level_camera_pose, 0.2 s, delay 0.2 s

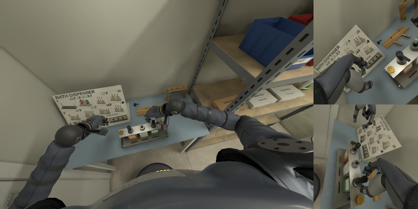R -20 581 282, 0 100 0, -94 0 34, 34, tips 15 22 124, 24 71 126, 7 71 125, -10 40 66, -22 39 60. L -289 548 224, 0 100 0, 5 0 -100, 37, tips 15 -21 124, 24 -73 125, 6 -72 125, -10 -41 66, -21 -39 60. Base. Camera 765, 0 82 58, 100 0 0
R495645320500600500406500534034t500500500i500500500m500500500r500500500l500500500 L428637306500600500505500400037t500500500i500500500m500500500r500500500l500500500 B500500500

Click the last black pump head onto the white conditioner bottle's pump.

R495642320i500501500 Li500501500
